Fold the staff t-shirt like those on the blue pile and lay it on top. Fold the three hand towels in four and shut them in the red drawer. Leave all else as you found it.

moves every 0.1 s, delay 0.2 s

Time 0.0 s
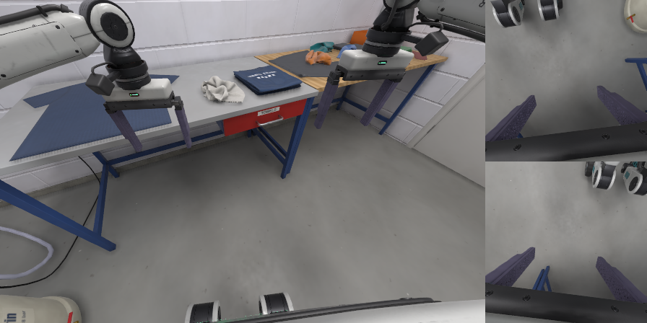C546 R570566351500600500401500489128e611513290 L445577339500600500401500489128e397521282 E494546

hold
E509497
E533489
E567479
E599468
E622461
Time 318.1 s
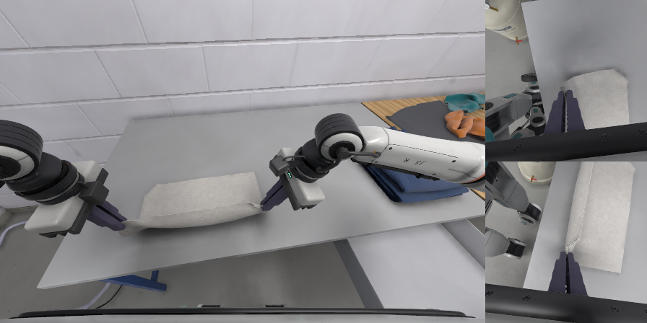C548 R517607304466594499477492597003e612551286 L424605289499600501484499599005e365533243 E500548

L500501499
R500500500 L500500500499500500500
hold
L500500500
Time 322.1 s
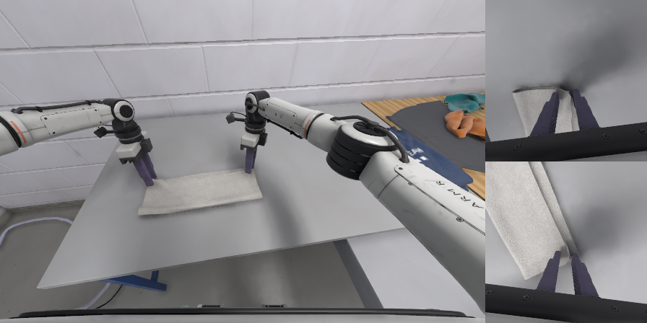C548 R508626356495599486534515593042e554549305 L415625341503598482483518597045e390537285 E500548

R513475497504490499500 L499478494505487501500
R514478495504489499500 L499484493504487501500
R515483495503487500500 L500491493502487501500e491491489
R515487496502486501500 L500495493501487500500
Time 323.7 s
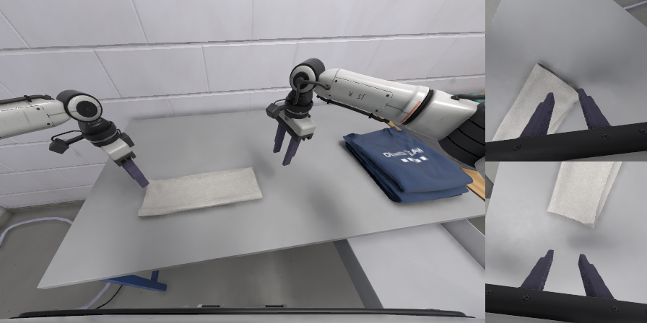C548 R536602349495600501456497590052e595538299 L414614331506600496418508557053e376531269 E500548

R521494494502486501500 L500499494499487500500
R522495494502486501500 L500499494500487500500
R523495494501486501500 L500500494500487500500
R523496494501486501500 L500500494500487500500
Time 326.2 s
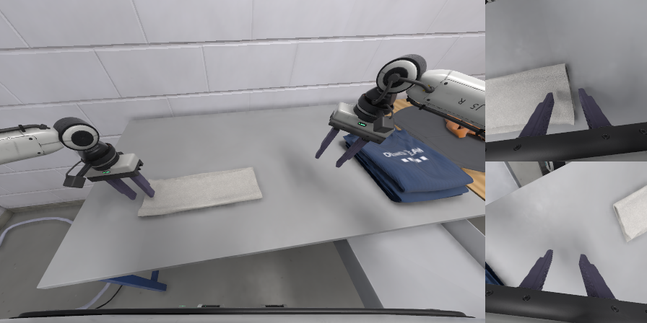C548 R569597341487599506411486543055e622538278 L416625323509600500401509488052e372533262 E500548

L501507499500498499497
L500502500500499500497
hold
hold
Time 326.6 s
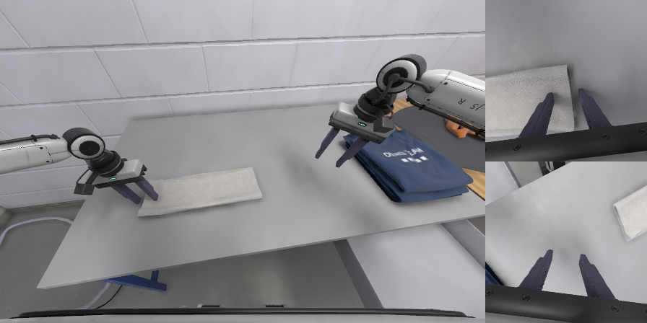C548 R569597341487599506411486543055e622538278 L417630322510599501402510484052e372535262 E500548

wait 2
L500501500
L500502500
L500503500
L500503500
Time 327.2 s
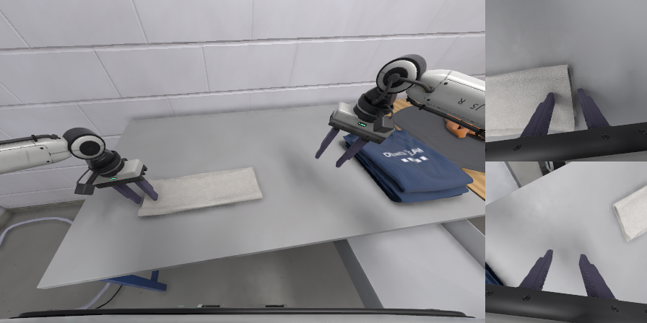C548 R569597341487599506411486543055e622538278 L417630323510599502402510484049e372535262 E500548

L500503500
L500503500
hold
hold
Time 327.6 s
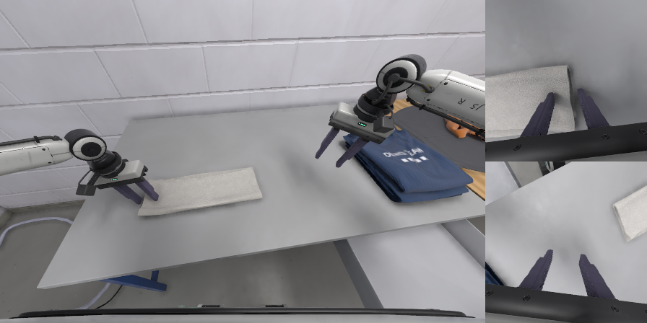C548 R569597342487599506411486543055e622538278 L417631323510599502402510484049e372535263 E500548

L501503500500500500495
L502503500500500499500
L504503500500500498488
L505503500500500498500
L506503500500500497482
L504502500500500497500
L504502500500500497490
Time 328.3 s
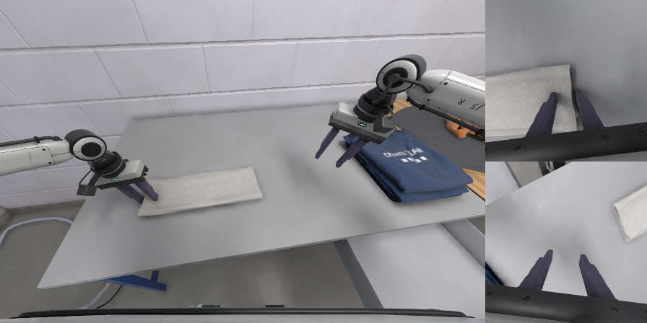C548 R569597342487599506411486543055e622538278 L418631323512599502402512484038e372536263 E500548

L504503500500500496490
L503503500500500496497
L504503500501500495500
L505503500501500494490
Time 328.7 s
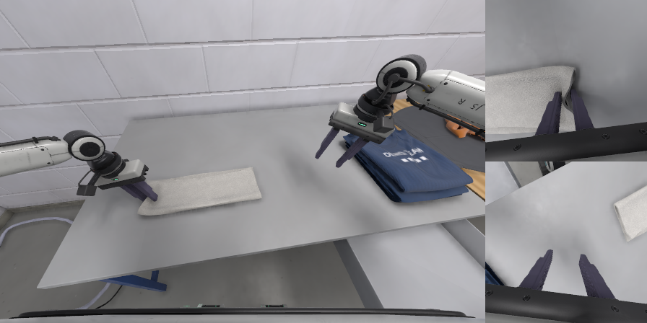C548 R569597342487599506411486543055e622538278 L420631323517599502403517484021e372536262 E500548

L506503500501500493500
L504502500500500495494
L504502500500500497494
L503502500
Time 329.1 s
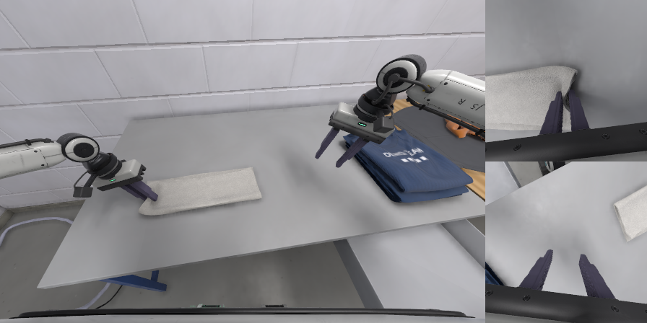C548 R569597342487599506411486543055e622538278 L421630323525597504404525485013e371537259 E500548

hold
hold
L501503500
hold
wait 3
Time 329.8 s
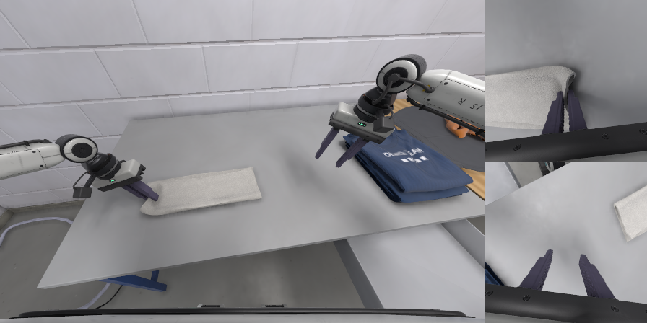C548 R569597342487599506411486543055e622538278 L422631324527596504405527485009e371538259 E500548

hold
hold
hold
hold
hold
hold
hold
hold
hold
hold
L501504500
hold
L501503500
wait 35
L503498500
L505493500500500501500
L507487501
L510481502
L512478503500501501500
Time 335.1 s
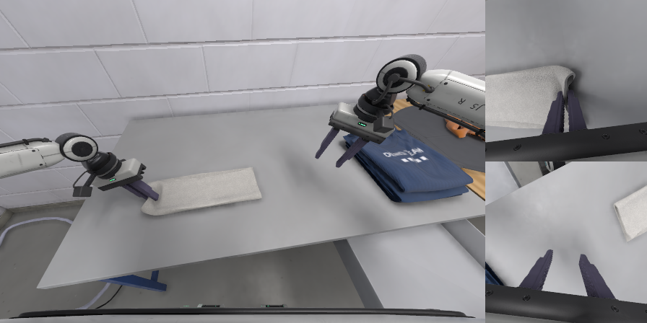C548 R569597341488599506411486543055e622538278 L423629323526596504405527484008e371537259 E500548

L515476503
L516476503500500501500
L516478502499500501500
L517480503499500502500
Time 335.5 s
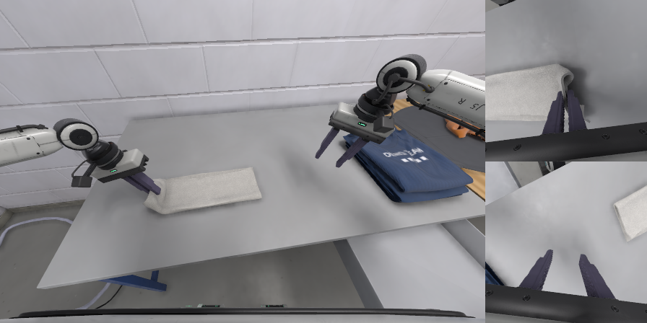C548 R569597341488599506411486543055e622538278 L428620325525597504404525485008e372535261 E500548

L518481504500500502500
L519482503500501503500e510488515
L519482503499501504500
L520483504499500504500
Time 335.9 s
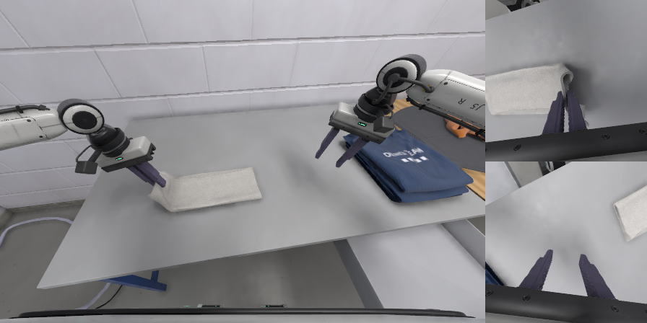C548 R569597341488599506411486543055e622538278 L437609326522598504404522485008e375530267 E500548

L521484504499500504500
L522484504499500504500
L524485504500500503500
L524486504500500503500
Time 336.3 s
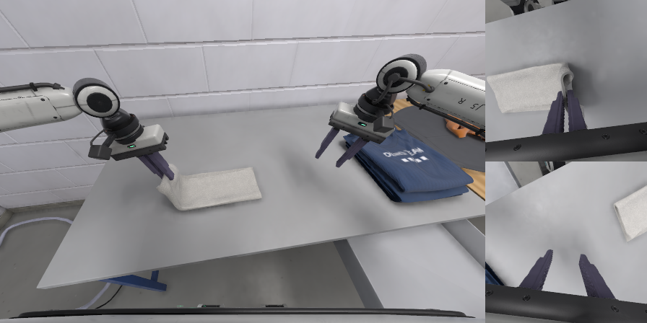C548 R569597341488599506411486543055e622537278 L444603328516599502402516485008e380526274 E500548

L524487504499500504500
L523489503499500504500e523486518
L520492503500500503500e519490514
L514494502500500502500e514495510
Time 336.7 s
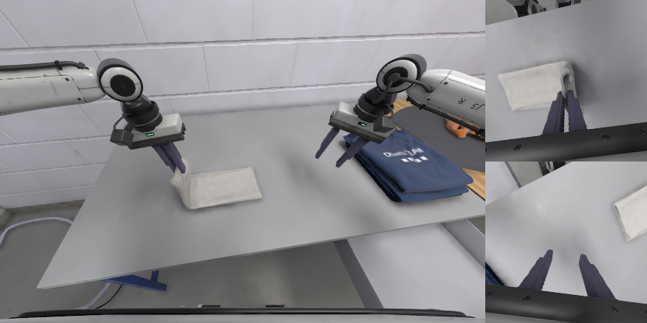C548 R569597342488599506411486543055e622538278 L455596330511599501402511485008e389522282 E500548

L510496502e511495507
Le506497504
L502499500
hold
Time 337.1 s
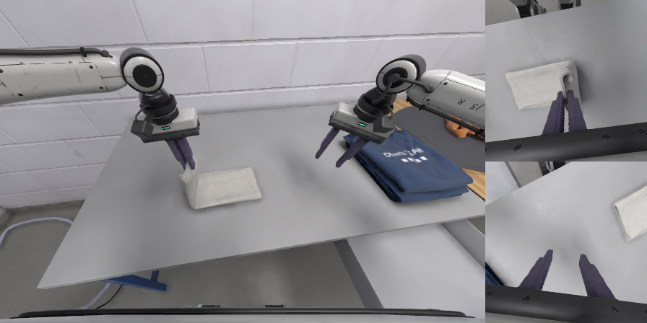C548 R569597341488599506411486543055e622538278 L462594331507600501401507485008e396519287 E500548

L500500500500500501500
hold
hold
hold
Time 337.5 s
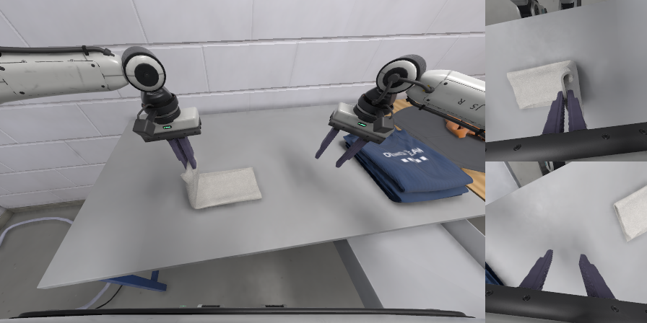C548 R569597341487599506411486543055e622538278 L462594331507600501401507485008e396518288 E500548

L505500501
L512501502500500501500
L519502503500500502500
L523503504500500503500
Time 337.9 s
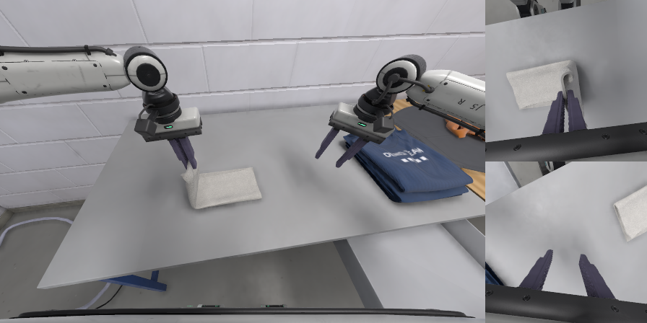C548 R569597342488599506411486543055e622538278 L464594331507600501401507485008e399518289 E500548

L526504504500500504500
L528506505500500504500
L529508505499500503500
L529509505499500503500
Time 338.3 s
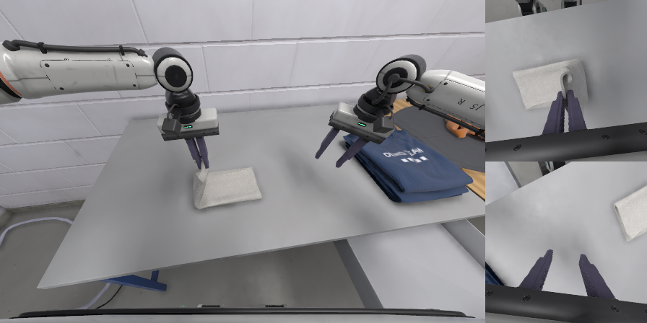C548 R569597341488599506411486543055e622538278 L474595333502600500401502485008e411518296 E500548

L527510505500500504500
L526511505500500504500e532502508
L525513504500500503500
L525514504500500503500
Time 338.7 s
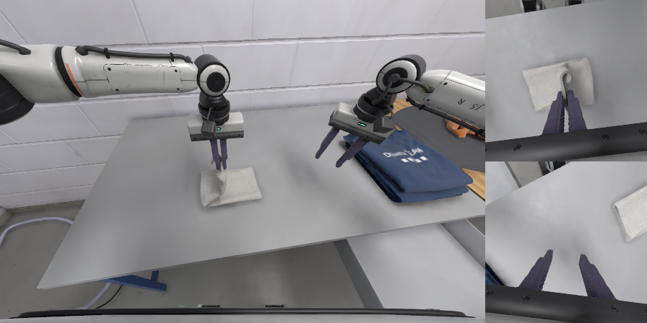C548 R569597341488599506411486543055e622538278 L485599335497600499401497485008e422520300 E500548

L525517505500500503500
L525519505500500503500
L523522504500501503500
L521523504501501503500
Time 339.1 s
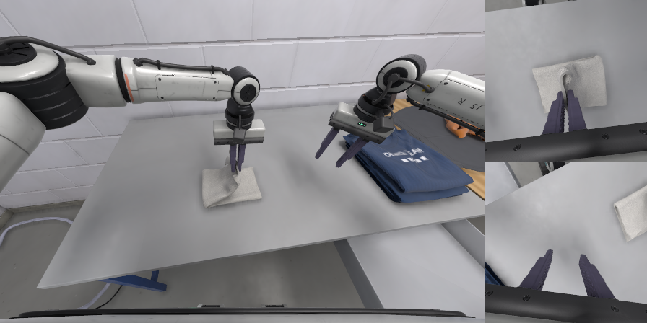C548 R569597341488599506411486543055e622538278 L497605337492600498402492485008e437523304 E500548

L518525504501500503500
L514525503500500503500
L510524502500500503500e522513496
L507521501
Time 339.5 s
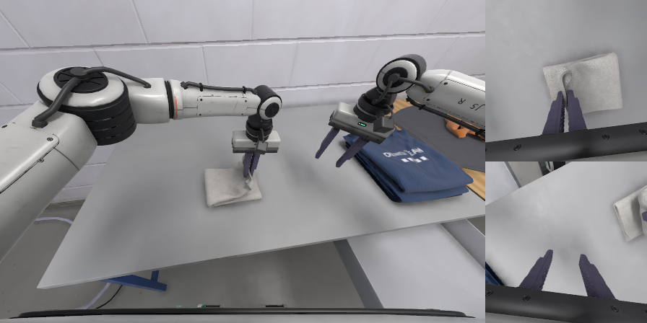C548 R569597342488599506411486543055e622538278 L506617339486599498402486485008e454533304 E500548

L505516500500500501500
L502512500500500502500
L501507501
hold
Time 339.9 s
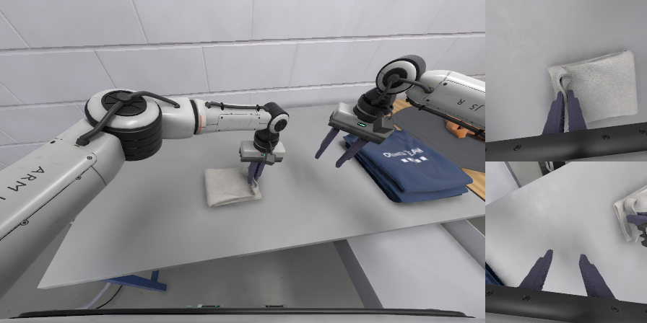C548 R569598342488599506411486543055e622538278 L509625339484599497402484485008e459537303 E500548

hold
hold
hold
L501500500500500498504
L503499500500500497525
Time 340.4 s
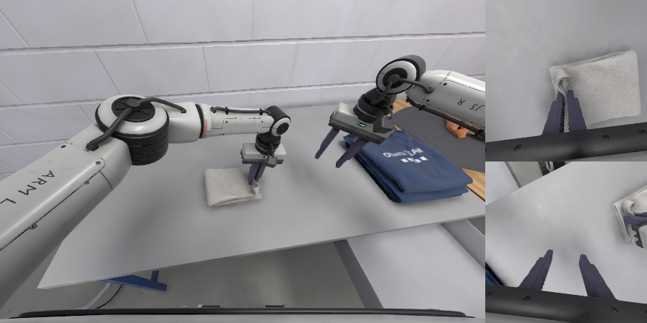C548 R569598342487599506411486543055e622538278 L510626340482598497403482485008e461539302 E500548

L507498501501500495500
L513498502501500493532
L519497503501500492500
L523497503501500493500
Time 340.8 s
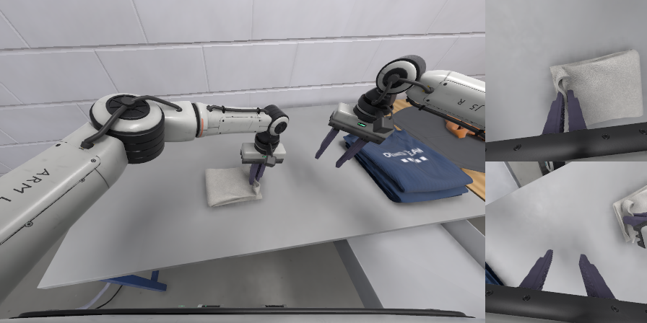C548 R569598341487599506411486543055e622538278 L512626340488599499402488485016e458538303 E500548

L521497503501500493500
L517497502501500493500
L510492501501500494500
Re500500501 L505486500501500494500e488489503
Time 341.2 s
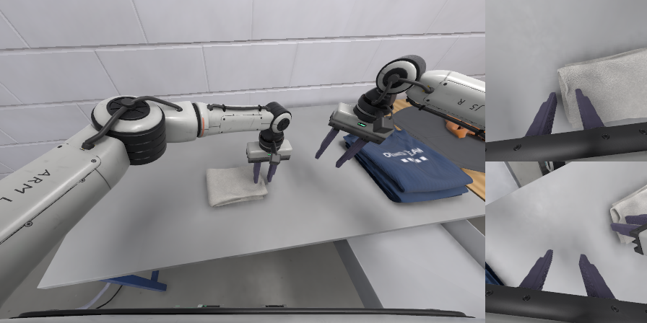C548 R569598341487599506411486543055e622538278 L520625341498600500401498485040e459539303 E500548

L502481500501500495500
L502481499500500496500
L502484499500500497500
L500488499500500498500
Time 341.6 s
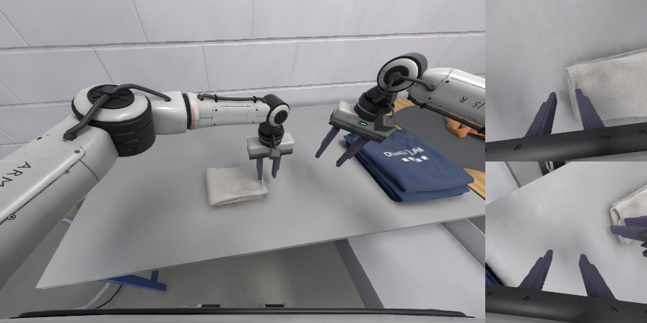C548 R569596342487599506411486543055e622537278 L523617341507600502401508485040e454533304 E500548

L500493500
hold
hold
hold
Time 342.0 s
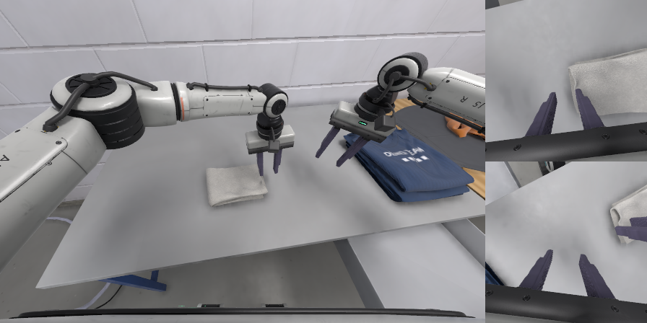C548 R569596342487599506411486543055e622537278 L523613341510599502402510485040e452532304 E500548

hold
R496501501500498500500 L494497499
R492502501500497500500 L486494498500500500503
R488503502500496500500 L479490497
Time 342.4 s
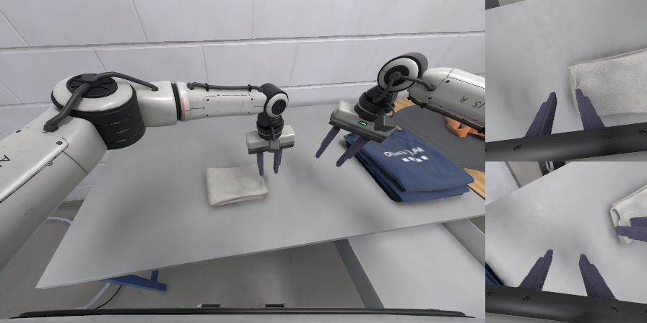C548 R569597342487599506411486543055e622537278 L523613341510600502402510485040e452532304 E500548

R484504502501494501503 L474488496500500500504
R481505503501492501500 L468487495e469486500
R479506503500492501505 L464486493499500501500
R477507503500492501500 L463487492
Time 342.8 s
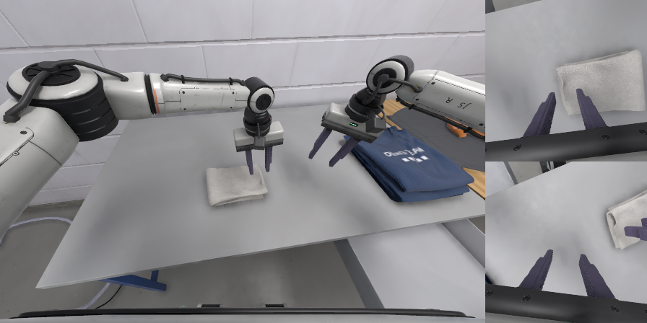C548 R563598342486599505408485536055e620537280 L513608339510599502402510485044e442529304 E500548

R475508503500491501506 L463489492499500502500
R474509503500491500500 L462490492499500502503
R472509502501491500500 L462491491e466491490
R470509501501491501500 L461492491e466491488
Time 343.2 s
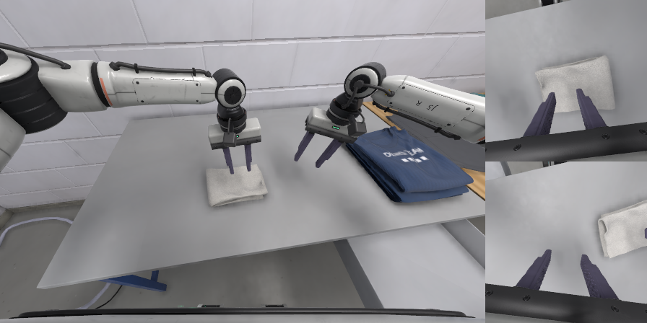C548 R551603344485599502404485522061e613540287 L495603335508600502402508485047e423523301 E500548

R470510501500491501500 L461493491e466493486
R470511501500491501500 L461493491499500501500
R470511500500491500503 L461493490499500502500
R471512500500491500500 L461493490500500502503
